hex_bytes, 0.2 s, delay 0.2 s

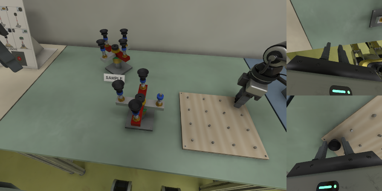R 379 418 313, 0 100 0, -51 0 -86, 45. L -313 195 253, 0 100 0, 87 0 -48, 25. Base. Camera 1246, 0 78 63, 100 0 0

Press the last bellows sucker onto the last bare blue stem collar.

7FF8007D4800800800FFF800800800800800800C6A800800800
